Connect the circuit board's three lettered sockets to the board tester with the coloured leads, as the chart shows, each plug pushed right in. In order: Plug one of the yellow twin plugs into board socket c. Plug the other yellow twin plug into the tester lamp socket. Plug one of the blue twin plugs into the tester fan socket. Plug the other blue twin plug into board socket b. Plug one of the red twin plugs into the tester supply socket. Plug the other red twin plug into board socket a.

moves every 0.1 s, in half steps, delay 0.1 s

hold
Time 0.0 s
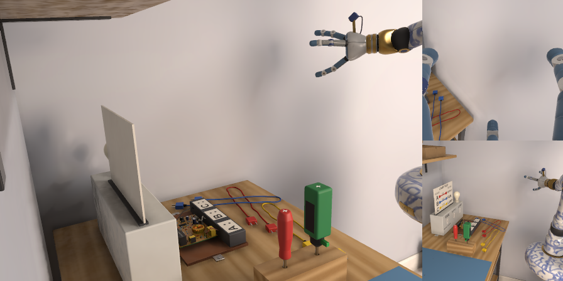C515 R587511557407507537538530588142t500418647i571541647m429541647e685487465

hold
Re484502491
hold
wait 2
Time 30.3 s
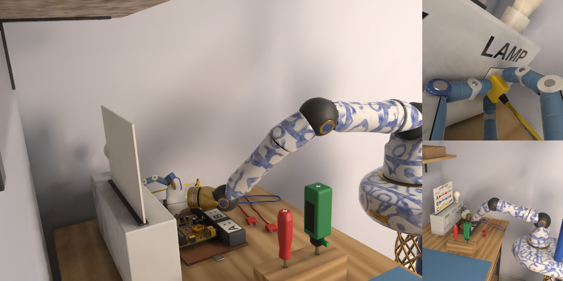C515 R444604495403503523523500597029t500489638i526512646m475511646e564548472

Rt500466510
Rt500464510i499501500
R489500492t500461510
R491500491t500459510
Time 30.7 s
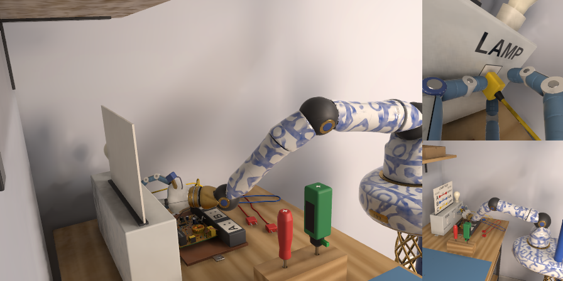C515 R444604497403503524524500597035t500483640i526515646m474514646e564547472

R491500491t500457509
R492500490t500456508
R494500489t500455506
R503500489t500456505
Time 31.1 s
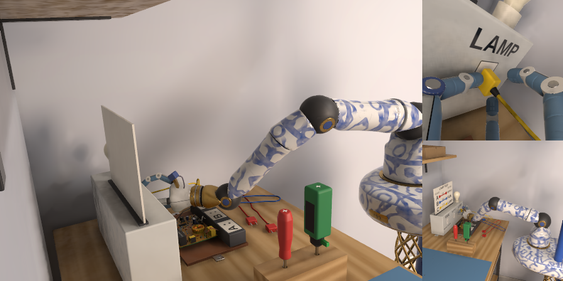C515 R446604498403503524524500597039t500477644i526515646m474514646e564547472

R512500489t500457504
R532496487
R547490486t500466501
R554482482t500477500e525462470
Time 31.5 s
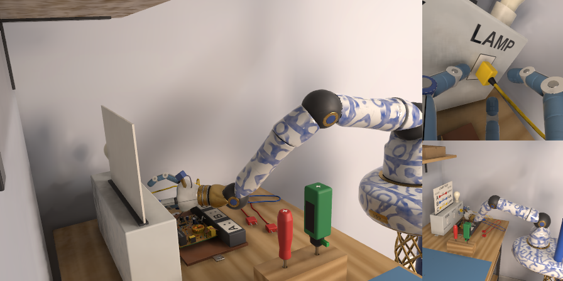C515 R454604496403504523523500597059t500448649i526515646m474514646e566540470

R553472484502502499500t500492499
R545448487507508496500t500518500
R533424489511514491500t500529499
R521402488514516488500t500526498
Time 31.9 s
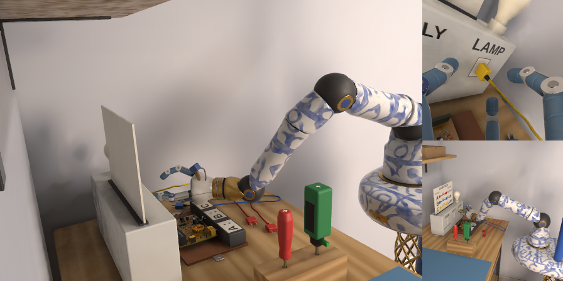C515 R463594493404505528527495596054t500455649i526515646m474514646e574528464

R515390494514516483500t500515498
R514384508512514480500
R516390525509514479500e558422507
R522400547506514474500t500501500e556428515
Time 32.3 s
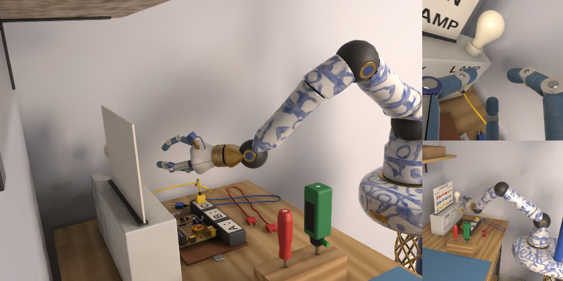C515 R466571496409515538535482592044t500469647i526515646m474514646e586511465

R527414565506512469500e552436524
R533440585504508466500
R537468596500504463500
R542498600498500463500
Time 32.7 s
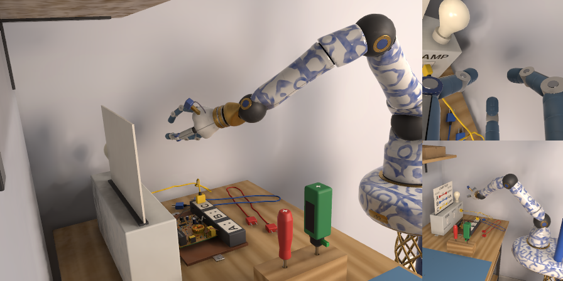C515 R473559512417535543535471589044t500470647i526515646m474514646e595499471

R543524599498496463500
R546548591497492465500
R547566581496488468500e493478575
R547580568495482471500e483498539
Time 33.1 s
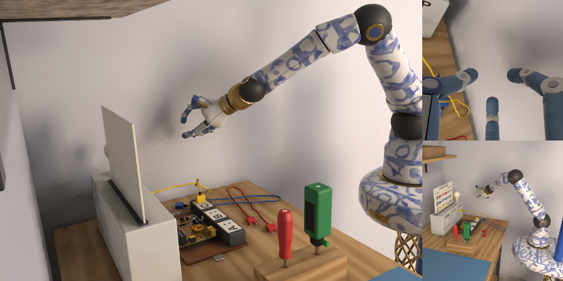C515 R481566529425553539524467591044t500470647i526515646m474514646e596495479

R544590555495478475500e468522500
R545602539497474479500e458534491
R543604529498470483500
R538604515499466489500
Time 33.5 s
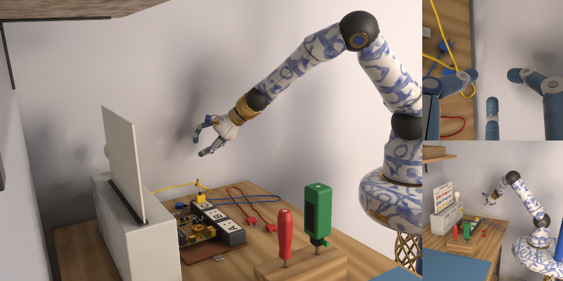C515 R490585539429566525503467594044t500470647i526515646m474514646e590498482

R531600499502462495500
R523592487504462503500
R514582481504464507500
R502568483506470511500
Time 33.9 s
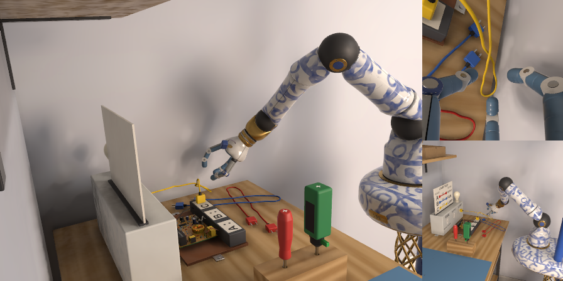C515 R496607537425566505475465590044t500470647i526515646m474514646e576514480

R492550486506478511500
R493528492
hold
hold
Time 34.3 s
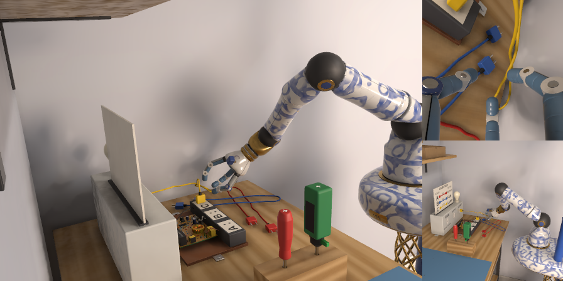C515 R495614535422562500468461586044t500470647i526515646m474514646e571521480

R500500500
hold
hold
hold
R499500498
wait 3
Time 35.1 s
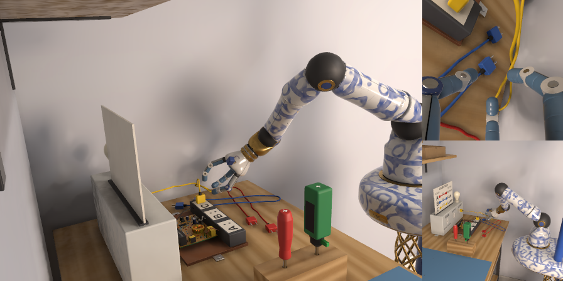C515 R495614535422562499468461587044t500470647i526515646m474514646e571521480

R483508498
R466518496
R456526495
R457526496
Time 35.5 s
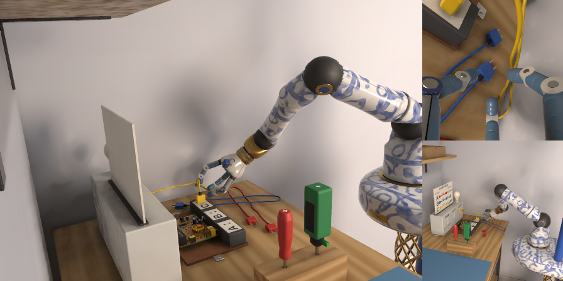C515 R489618534422563499468461586044t500470647i526515646m474514646e568525481

R467522498501500502500
R478520498
R488520500
R491518500
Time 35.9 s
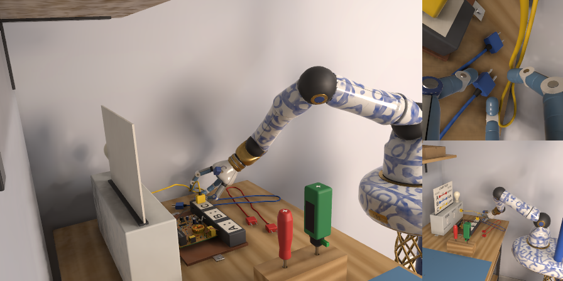C515 R484622534422562500468461586044t500470647i526515646m474514646e566530482

R496510500
hold
Rt500501501i499499501m502500501
Rt500504501i494496501m506497501
Ri492495500
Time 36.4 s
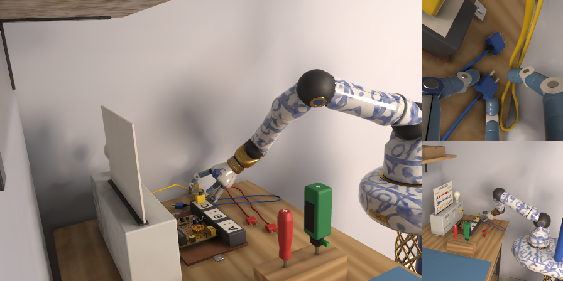C515 R483623534421562499468461586042t500473646i526515646m475514646e565531482

Rt500505501i495497500m505497500
Rt500503499i496498498m505497498
Rt500511496i488493494m514491493
Rt500517492i480489489m522486488
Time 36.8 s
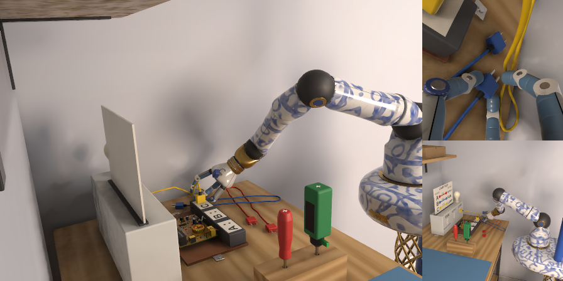C515 R483623534422562499468461586030t500478647i519511646m479513647e565531482

R500496500t500514494i487492493m517488491
R500490500t500508497i500500501m508490496
R500484500t500509496i503502503m508488495
R500478500t500511496i501500502m510486494
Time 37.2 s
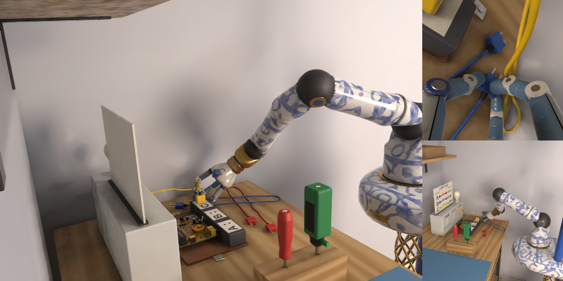C515 R483622534422562500468461586016t500479646i506503640m486516646e566530482

R500470500t500509497i501501501m507488496
R500464500
R500462500t500510496
R500466500m508488495
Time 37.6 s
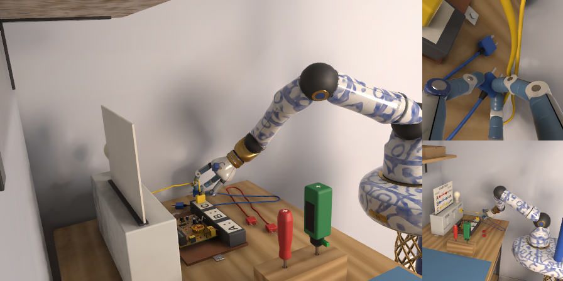C515 R483616534422562500468461586017t500479647i507504642m486516646e568525482

R500478500
hold
hold
hold
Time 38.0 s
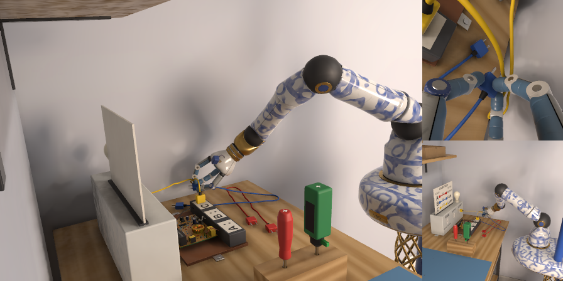C515 R483612534422562500468461586018t500479647i507505642m486516646e569523482

R511486503490500499500
R523474508480498497500
R539470508472498495500t500511496i499499500m509487495
R548476503467496493500t500513495i496497498m511486493
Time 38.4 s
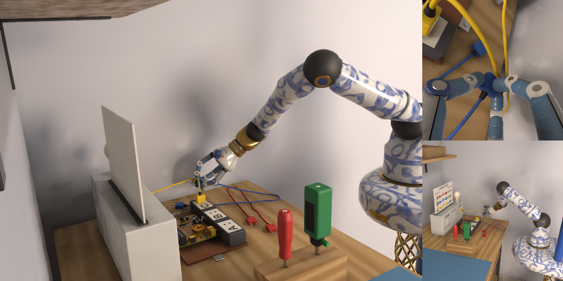C515 R486609535422563494468469589018t500479647i507505642m486516646e570519485

R554482495462496493500t500515494i494496497m513485492
R555486488462496493500t500516493i493496496m515483490
R554490475462494493500t500518492i493496495m517482488
R550494463461494492500t500519490i492496494m519480486
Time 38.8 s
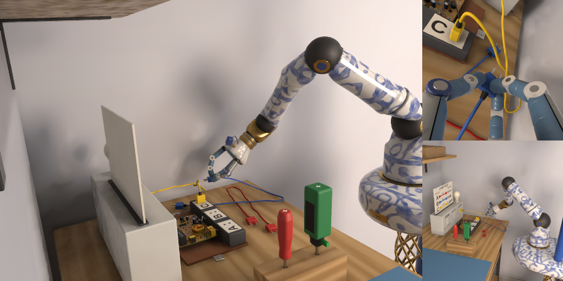C515 R498605532425562476465494593014t500480647i504502641m487516646e574512495

R547494453462496489500
R542494440462494489500i493497495
R536494428462494489500i493497496e508490502
R528494418464494488500e506494494
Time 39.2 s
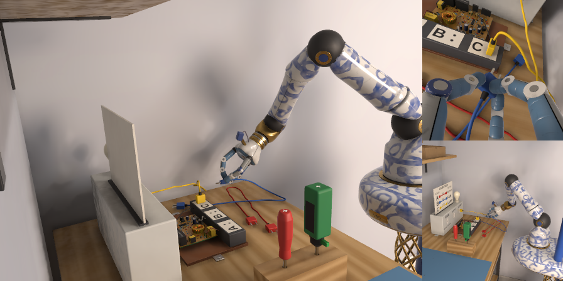C515 R507604521430558457463521590014t500481646i504502639m487516646e576508499

R518494408463492486500
R507494400463492486500
R496494397465490487500
R488494395465490487500
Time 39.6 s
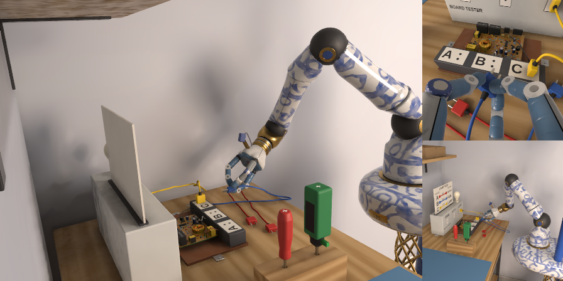C515 R511602501438551440462547580014t500481646i504502640m487516646e578506497

R479494395464490488500t500517492i496499498m517480487
R472494399464490488500t500515493i498501500m515481489e480526484
R464492401465490490500t500517492i496500498m517479487e475534484
R459494406465490490500t500519491i493499497m519478485e473540488
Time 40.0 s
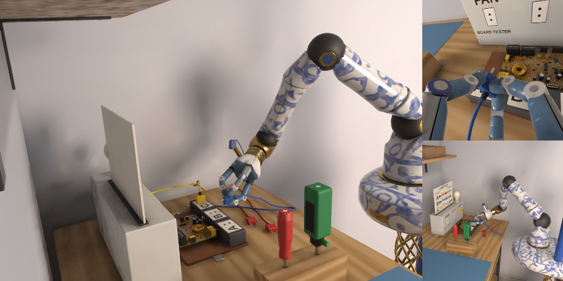C515 R505600476448537423462571559014t500481647i504502640m487516646e574511494

R453496414465490490500
R448496422465490490500t500519490
R445500430465492490500i494499497
R444502435463494491500
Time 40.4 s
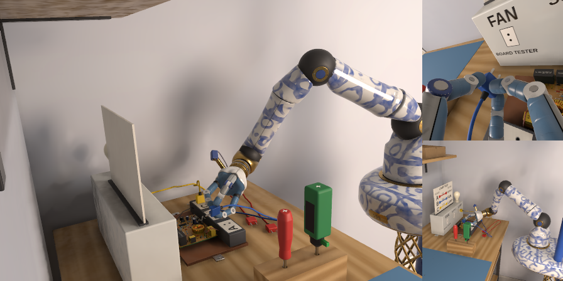C515 R495599458457520412465586537013t500481646i504502640m487516646e567522493

R439508443464494493500
R438514450466494492500
R447520465474496494500e471586505
R461522478482500496500
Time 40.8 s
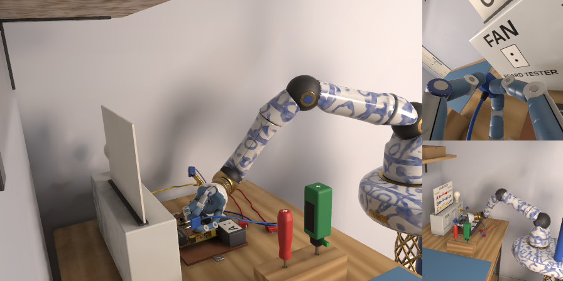C515 R482601448463502407470594514013t500481646i504502640m487516646e560540495

R478514489490502499500
R492506498
Rt500516492i497502500m515479488
Rt500513494i500504502m512480491
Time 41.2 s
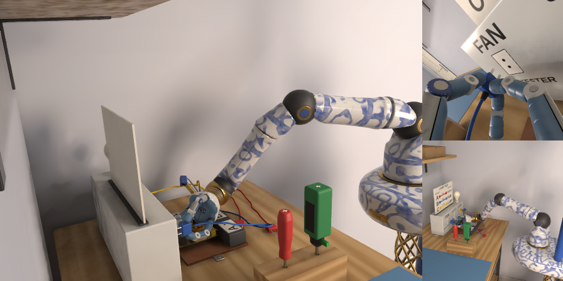C515 R480603446462498407471595510013t500481646i504502640m487516646e558545495

Rm512480490
Ri500503501
R498500501500502500500i499500499
R495500503504508498500
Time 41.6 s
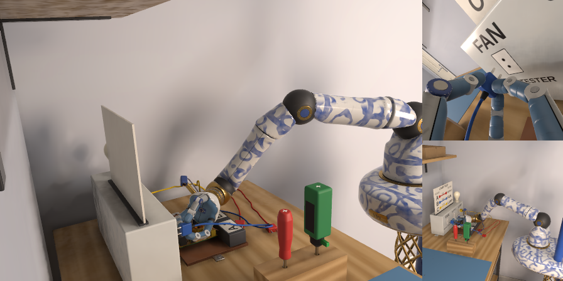C515 R480603446462498408471595510016t500480647i504505642m487516646e558545495

R492498502508516498500
R489496501509516500500
R490498499506512499500
R488500495i499498499
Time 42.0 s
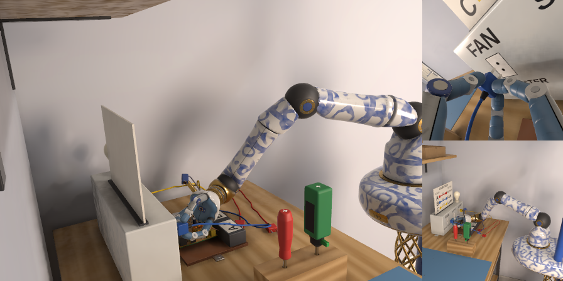C515 R478603447454502411473595517016t500480647i505505641m487516646e559541494

R487500493
R484500493
R485500494500502500500
R491498496i498498498m512481490
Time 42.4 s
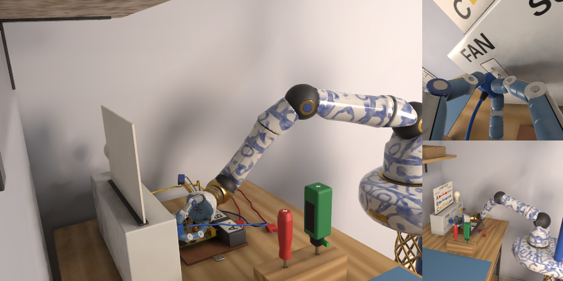C515 R475603445452503412473595518015t500480647i505504641m487515646e559541493

Rt499517492i495496496m514481489
Rt499519491i494496496m517480488
Rt499520490i493496496m519479486
R496500497i495497496m519480486
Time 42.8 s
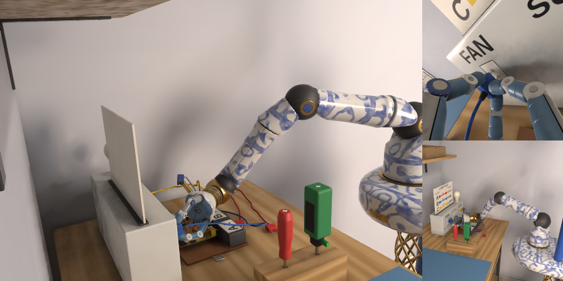C515 R474603445452503412474595518013t500480647i503502639m486515646e559542493

R493500495t499518491i496498497m518481487
R487500493t499517492i497498498m517481488
R484500491m516482488
R483500489i498498499m516482489
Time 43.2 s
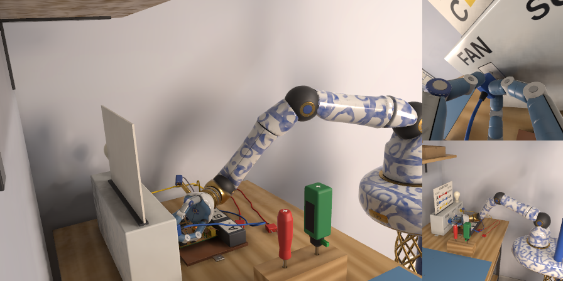C515 R473603444452503412473595518013t500480646i502502639m485515646e559543493

R482500487t499516492i499499499
R481500486
Ri497498498m517484489
Rt500517492i496498498m519483488
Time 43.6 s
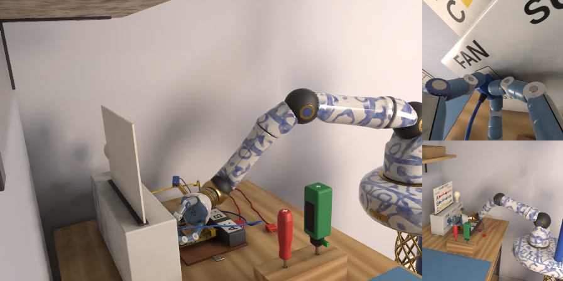C515 R472603443452503412473595518013t500480646i502501638m485515646e559544493

Rt500519491i494496496m521481486
Rt500520491m522481486
Rt500515494i495497497m518486490
Rt500505498i498499499m506495497
Rt500499500i501500500m499500500
Rt500498500i502501501
Rt500498500i503502501m498500500
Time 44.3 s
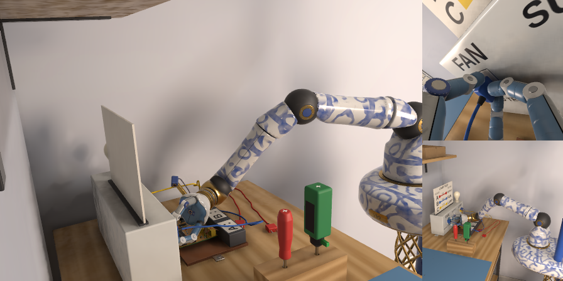C515 R470603443452503412473595518015t500479646i502501638m484517646e559544493

Rt500498500i503502501m498500500
Rt500494500i510506503m494501500
Rt500490500i522512507m490501500
Rt500493500i528516509m491499500
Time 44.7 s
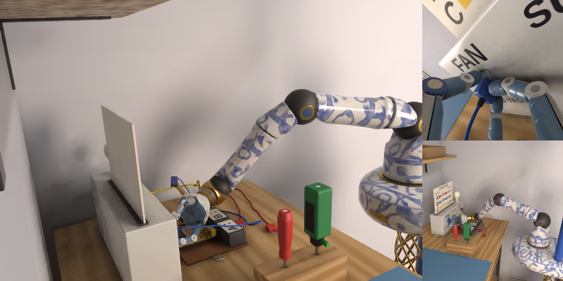C515 R471603442451503413474595518022t500474646i503502637m480518646e559545493

Rt500498500i532518509m495498500
Ri534518509
R493502499i535518508
R494502501i537519507
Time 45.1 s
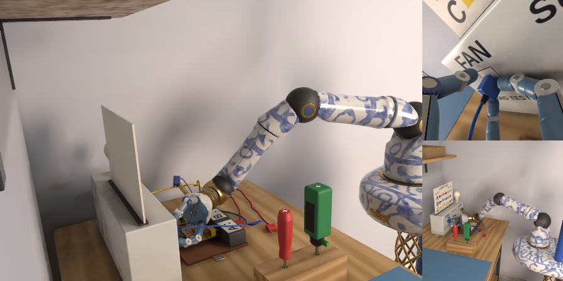C515 R472603443451503413474595519036t500470646i514509641m474516646e559543492

R495502503i538519506
R497500504i539519506
R504500507i538519505
R512500514i537518505
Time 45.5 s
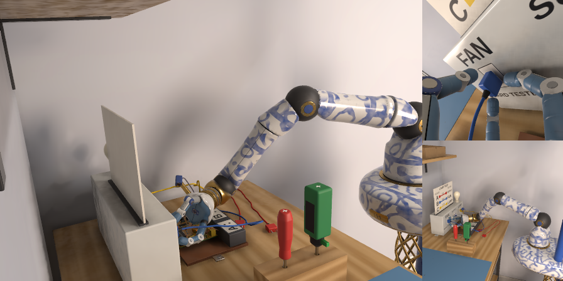C515 R473603444451503413474595519042t500470646i522514644m474516646e559542493

R521496530i534516503e502486508
R530492545i527512502e505478513
R532484551i515506500e505474518
R528476551t500501500i509506497m501499500
